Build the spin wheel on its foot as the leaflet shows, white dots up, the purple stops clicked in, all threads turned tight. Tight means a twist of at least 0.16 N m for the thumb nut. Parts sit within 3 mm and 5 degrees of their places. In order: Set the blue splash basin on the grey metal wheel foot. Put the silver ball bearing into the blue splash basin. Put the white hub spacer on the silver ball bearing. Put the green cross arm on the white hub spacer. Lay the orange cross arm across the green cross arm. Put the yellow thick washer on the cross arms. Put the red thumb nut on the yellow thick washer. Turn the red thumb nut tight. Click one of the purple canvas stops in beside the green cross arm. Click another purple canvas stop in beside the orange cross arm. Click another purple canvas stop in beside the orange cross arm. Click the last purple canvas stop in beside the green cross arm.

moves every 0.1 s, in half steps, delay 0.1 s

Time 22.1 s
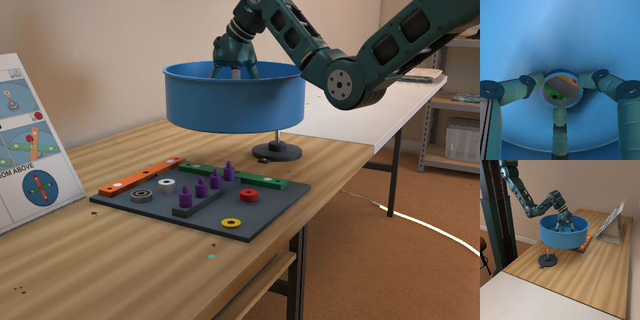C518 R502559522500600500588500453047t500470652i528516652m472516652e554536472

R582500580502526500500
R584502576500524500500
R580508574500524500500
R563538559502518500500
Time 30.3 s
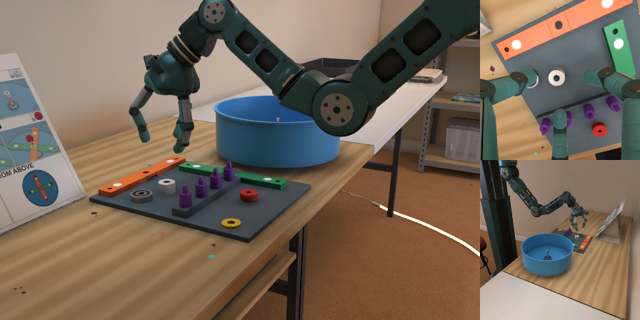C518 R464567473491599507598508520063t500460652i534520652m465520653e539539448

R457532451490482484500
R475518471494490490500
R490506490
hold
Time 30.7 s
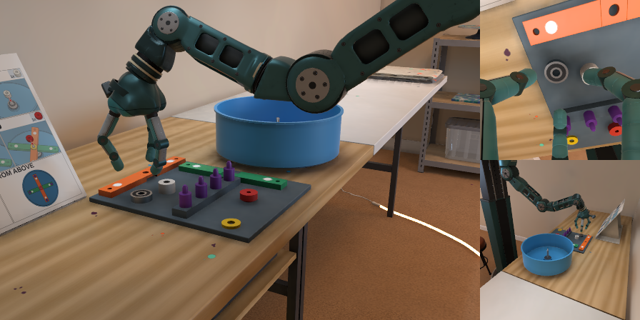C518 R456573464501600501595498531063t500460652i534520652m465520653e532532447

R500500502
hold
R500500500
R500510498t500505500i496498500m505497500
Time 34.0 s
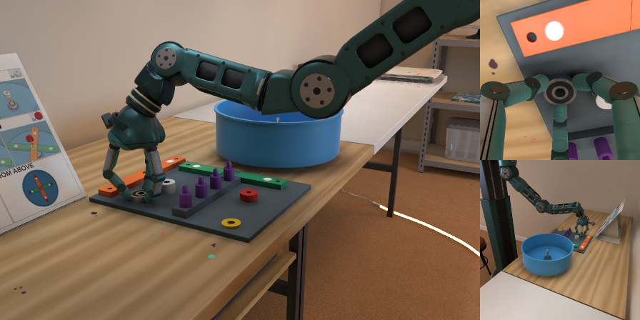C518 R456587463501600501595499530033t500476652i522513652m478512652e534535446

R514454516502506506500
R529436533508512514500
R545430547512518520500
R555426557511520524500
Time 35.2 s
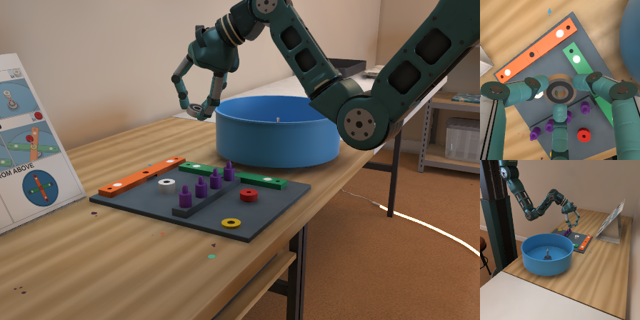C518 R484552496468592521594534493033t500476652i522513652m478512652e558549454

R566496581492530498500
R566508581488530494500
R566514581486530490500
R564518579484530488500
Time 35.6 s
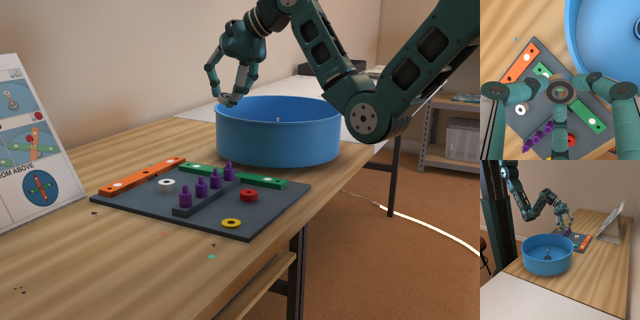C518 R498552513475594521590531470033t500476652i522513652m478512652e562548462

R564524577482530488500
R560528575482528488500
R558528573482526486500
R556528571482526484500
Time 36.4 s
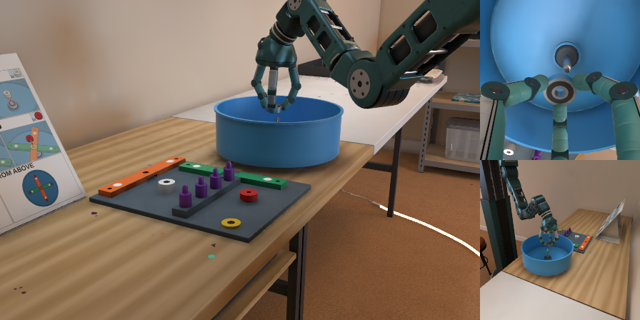C518 R523563542499600501575501434033t500476652i522513652m478512652e565536479

Ri487491494m514491494
Ri487491494m514491494
R500498498500500500500i487491494m514491494
Ri487491493m514491493
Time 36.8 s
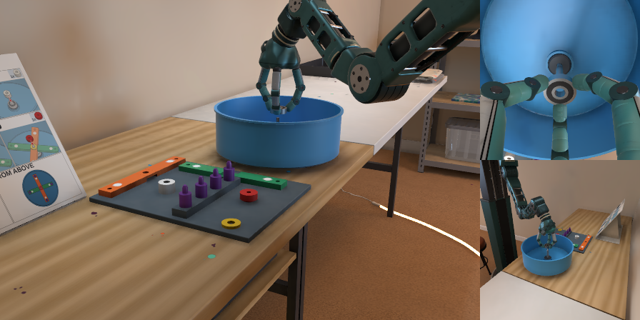C518 R524563543500600501574500433033t500476652i522513652m478512652e565536479

R500500500i487490493m514491493
R498506502i487490493m514491493
R498512502i487490494m514491494
R500516500498500500500i487490494m514491494
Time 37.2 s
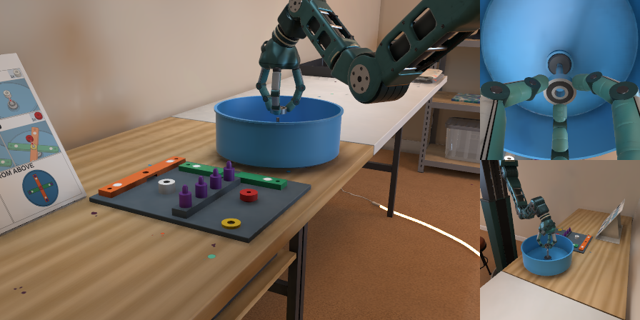C518 R524564543500600501574500433033t500476652i522513652m478512652e565536479

R500518500i487490494m514491494
R500522502i487490493m514491493
R500526500i487490493m514491493
R500530498i487490493m514491493
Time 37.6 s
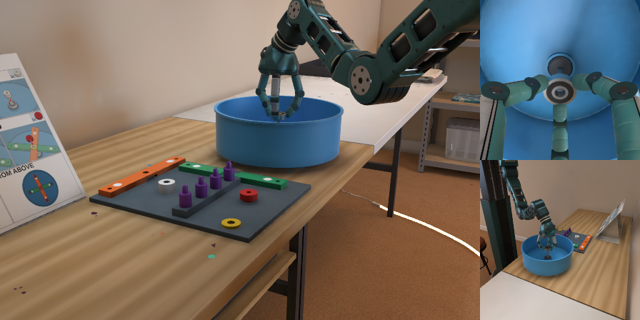C518 R524569544500600500574499433033t500476652i522513652m478512652e566537478

R500534500i487490494m513491494
R500544500i487490494m513491494
R500550500i487490494m513491494
R500544500i487490494m514491494
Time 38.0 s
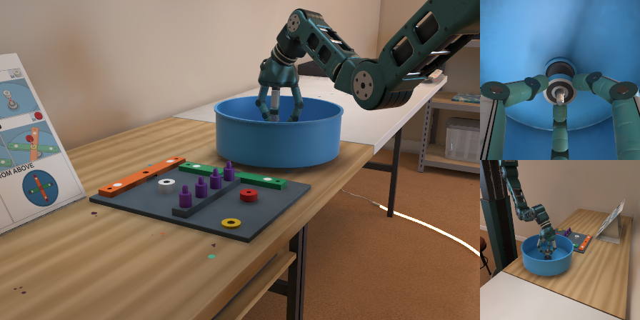C518 R524577543500600500574499433033t500476652i522513652m478512652e567540476

R500530500i487490494m513491494
Ri487490493m514490493
R502504500i487490493m514490493
Ri487490493m514490493
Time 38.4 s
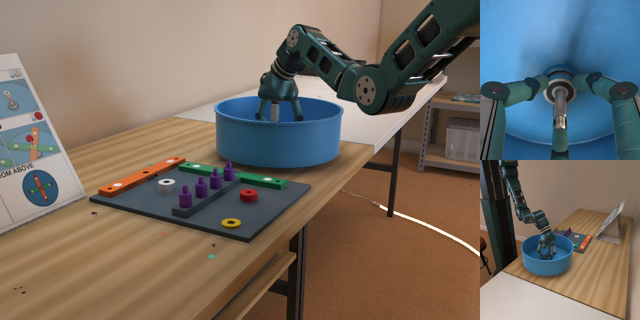C518 R524582543500600500574500433033t500476652i522513652m478512652e567541476

Ri487490494m513490493
Rt500509496i490492495m510493495
R500500500t500503499i497497499m504497499
Rt500499500i501500500m499500500
Rt500499500i501501500
Rt500498500i501501500m499501500
Rt500498500i502501500m498501500
Rt500495500i504502500m495503500
hold
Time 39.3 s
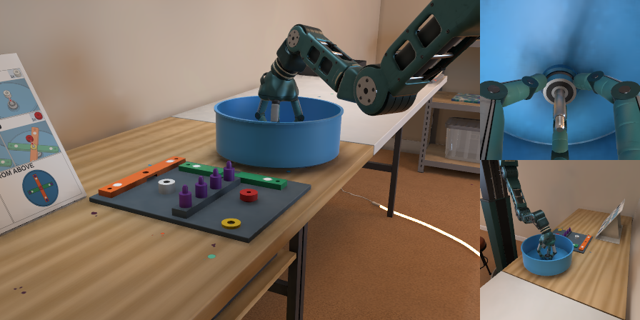C518 R524582543500600500574500433039t500473652i524514652m476514653e567541476

Rm497502500
hold
Rt500499500
hold
R500494500
R500472500
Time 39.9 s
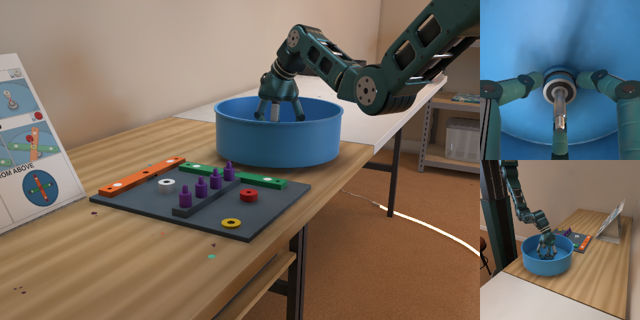C518 R524582543500600500574500433047t500468652i527516652m472516653e567541476

R498446498
R496422484504496504500
R493410466508492506500
R487420436514488510500
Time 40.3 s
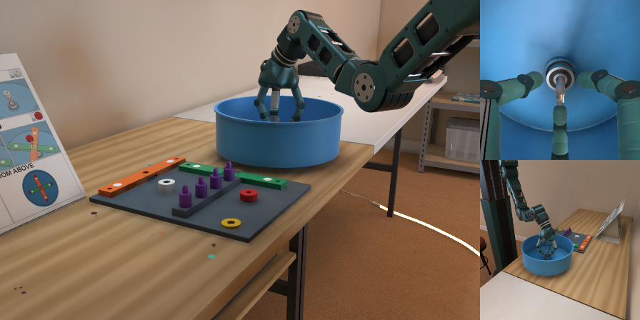C518 R523570541498600502575503434047t500468652i527516652m472516653e566540476

R480440412520484516500
R476456397522480516500
R474462395522478516500
R468468395520476514500
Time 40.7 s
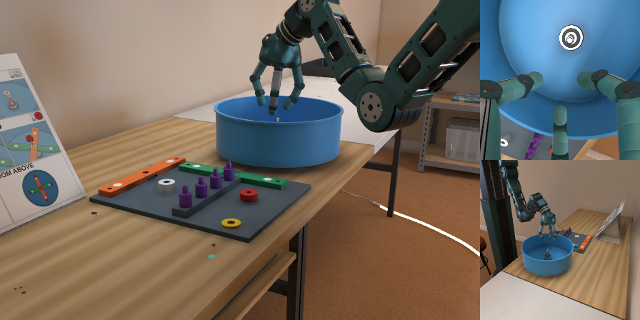C518 R519557524486598516581520446047t500468652i527516652m472516653e568550463

R460476397516476512500
R448484403512474508500
R440492407508474504500
R430504414502474500500
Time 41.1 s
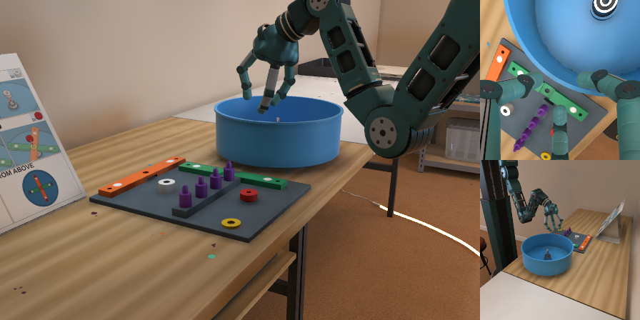C518 R509552503475594524587533464047t500468652i527516652m472516653e567555451

R422518424496476494500
R415532436492478488500
R413540444490480484500
R413546448488480480500
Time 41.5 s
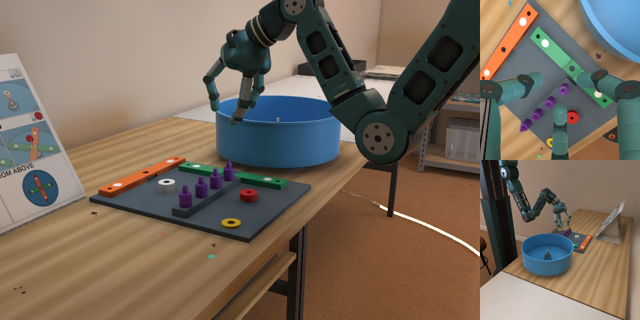C518 R493557488477596517594526478047t500468652i527516652m472516653e559552447

R413550452486482478500
R413554458486482478500
R417552462486484478500
R433544471488488482500
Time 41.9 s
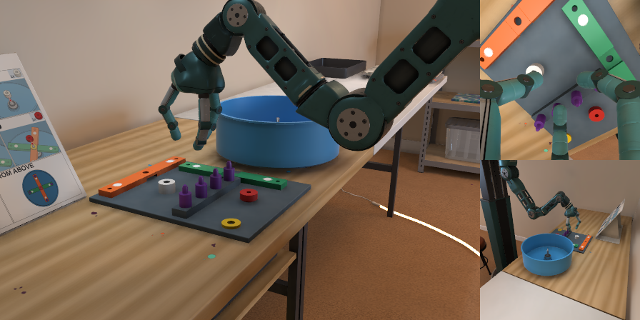C518 R475568478493600506599508490047t500468652i527516652m472516653e545544447

R452530481492492488500
R476516491496496496500
R494504498
hold
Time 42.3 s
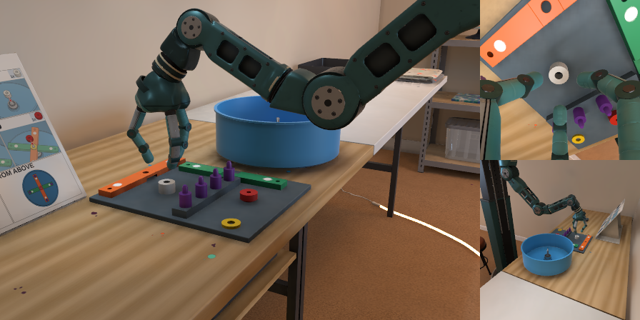C518 R466573474501600501600499495047t500468652i527516652m472516653e540539448

hold
R500518500t500502500i499499500m502499500
R500538500t500503499i496498499m505497498
R502552498t500501500i499499500m501499500
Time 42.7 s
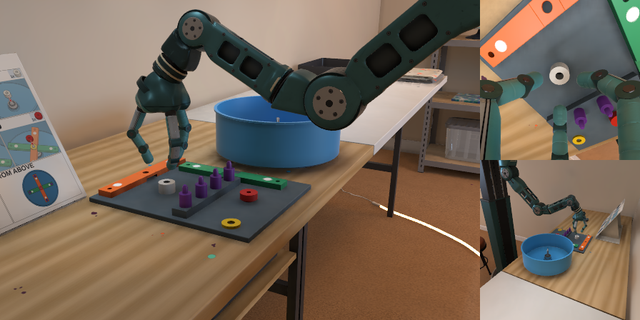C518 R467576474500600501600500494046t500469652i527516652m473516653e541541447

R502552500
R502542500
R500528500
R500514500
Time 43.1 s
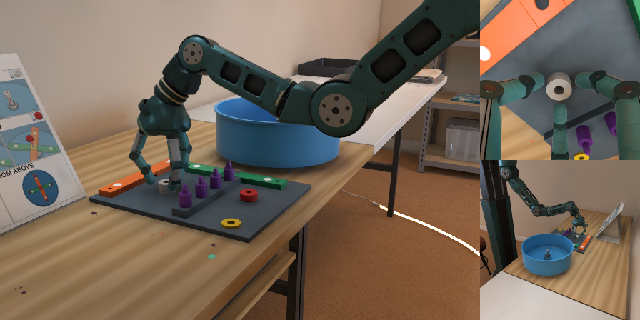C518 R467585474500600501600500494044t500470652i526515652m474515653e543543446

R500506500
hold
hold
Rt500502500i499499500m503499500
Rt500505500i497498500m504497500
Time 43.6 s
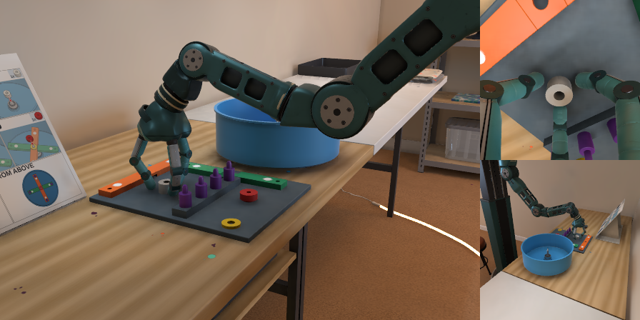C518 R467586474500600501600500494044t500470652i526515652m474515653e543543446

hold
Rt500505500i497498501m505497500
Rt500505500i497498500m505497500
Rt500505500i496498500
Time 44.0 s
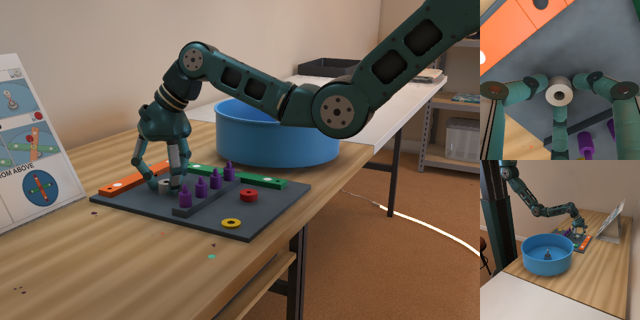C518 R467586474500600501600500494032t500476652i522513653m480512653e543543446

Rt500505500i496497500m505497500
Rt500499500i496498500m501500500
Rt500502499i498499499m503498498
Rt500506497i493496496m509495495
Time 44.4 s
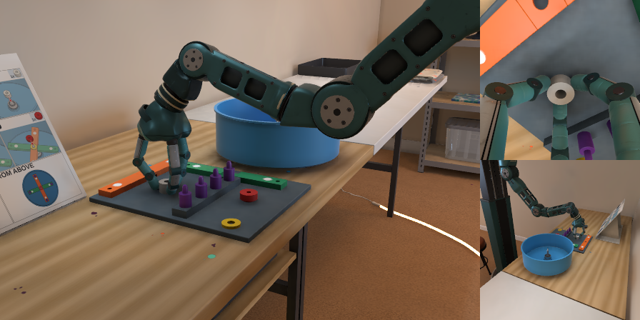C518 R467586474500600501600500494029t500477653i520511653m481511653e543543446

Rt500511495i489494494m513492493
Rt500508497i491495496m510494496
hold
hold
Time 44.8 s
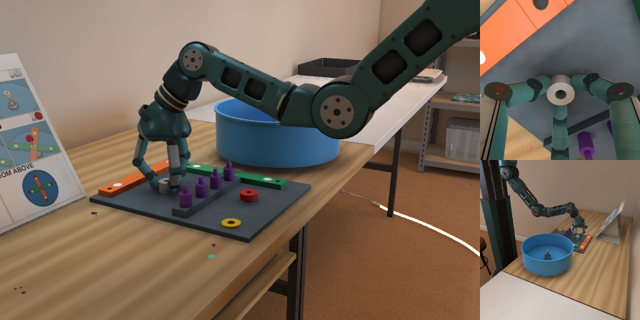C518 R467586474500600501600500494026t500479652i519511652m482510652e543543446

R506474506502502502500
R514448516504504506500
R531428535508508514500
R545422549514512522500t500508497i490494496m510494495
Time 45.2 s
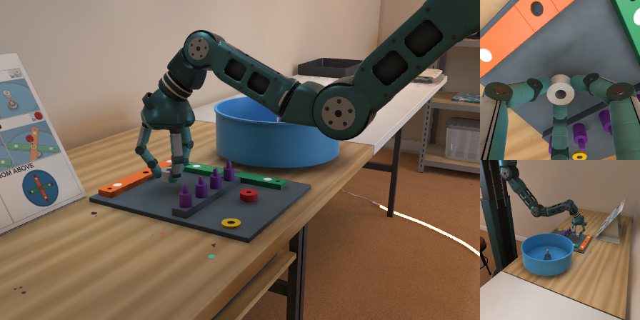C518 R469577477495600504599506491026t500479652i519511652m482510652e546545447

R553418555515514526500t500510496i489493495m512493494
R553418557513516526500t500511496i487492494m513492493
R553422563512516522500m513492493
R557430567512516520500m513492493
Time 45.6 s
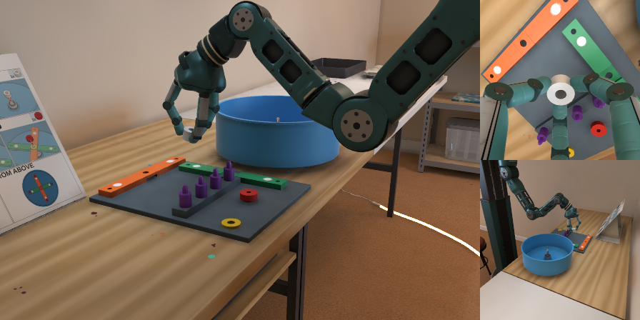C518 R480560490477596516595526482025t500480652i519511652m483510652e554549450

R560442571508518516500
R564454577504520510500
R566470583498522502500
R568490585494524494500
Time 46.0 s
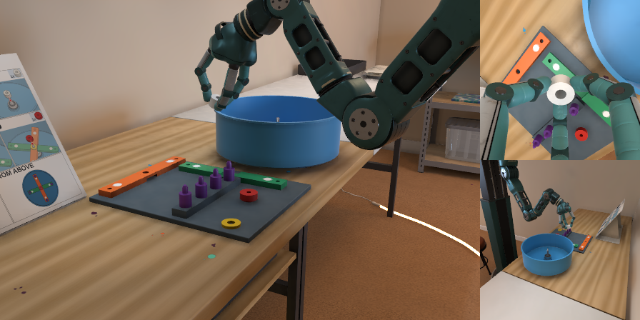C518 R493550506472593522589534470025t500480652i519511652m483510652e559549457

R568508587488524488500
R568518585486522486500
R568528585482522486500
R566534585480522484500
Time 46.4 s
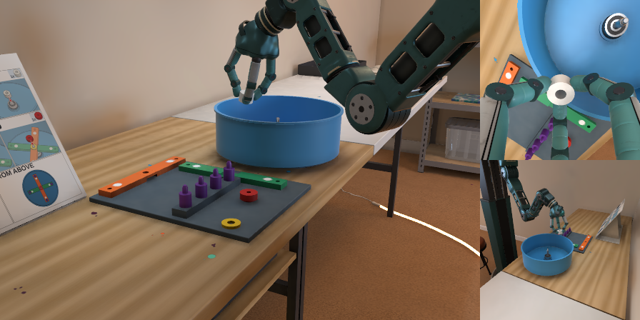C518 R508554524484597516585522452025t500480652i519511652m483510652e563545467

R564536583480520482500
R560538577480520482500
R549532563484516486500
R535522545490512490500
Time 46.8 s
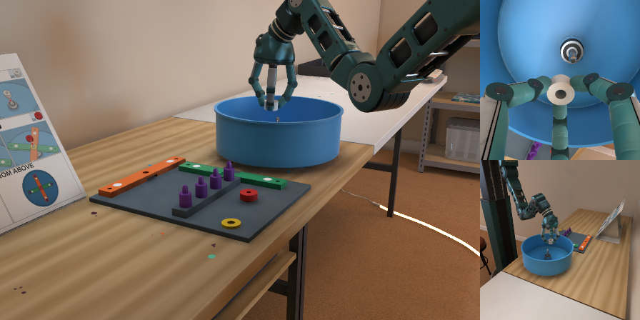C518 R521561540497600502579504439025t500480652i519511652m483510652e565538478

R520512522496506494500
hold
hold
hold
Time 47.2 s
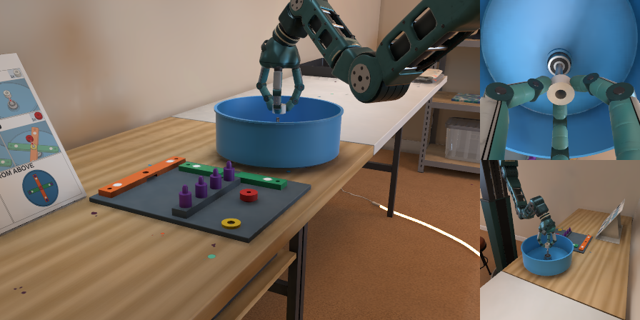C518 R524563542500600500578500437025t500480652i519511652m483510652e565536480

R498504502
R498510502
R498514502
R498518500
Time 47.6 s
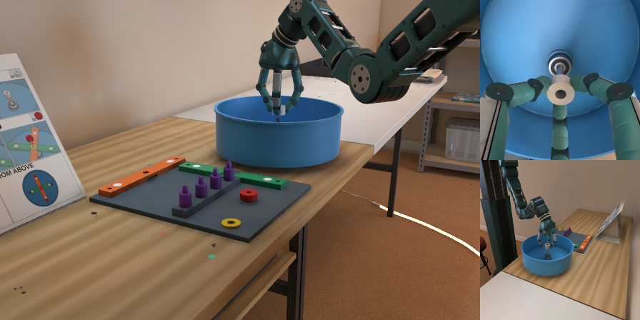C518 R523565543500600501578500437025t500480652i519511652m483510652e565536479

R498520500
R500522500
R500524500i488491494m512492494
R500530500i488491494m512492494
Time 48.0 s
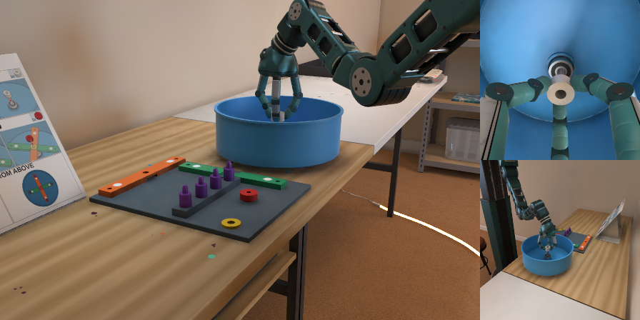C518 R523569543500600501578500437025t500480652i519511652m483510652e566538478

R500536500i488491494m512492494
R500540500i488491494m512492494
R500536500i488491494m512492494
R500526500500500500500i488491494m512492494
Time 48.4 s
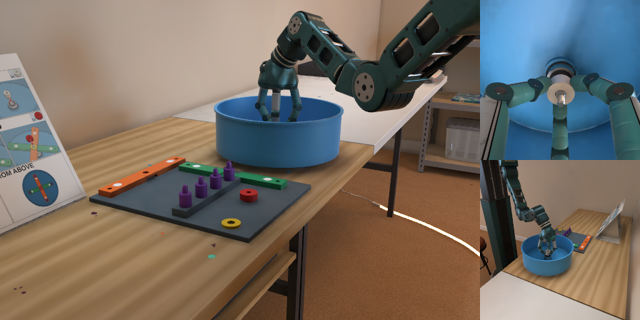C518 R523577543500600501578500437025t500480652i519511652m483510652e567540476

R500512500i488491494m512492494
R500504500i488491494m512492494
Rt500510495i488491494m512492494
Ri488491494m512492494
Rt500508497i491493496m509494496
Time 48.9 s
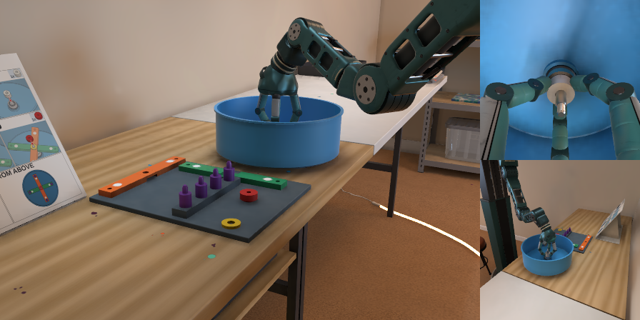C518 R523579543500600501578500437027t500479652i520511652m482510653e567540476

Rt500503499i497498499m503498499
R500500500t500499500i501500500m499500500
Rt500499500i501501500m499501500
Rt500498500i502501500m499501500
Rt500498500i502501500m498501500
Rt500494500i505503500m494503500
Rt500489500i509505500m490506500
Ri507504500
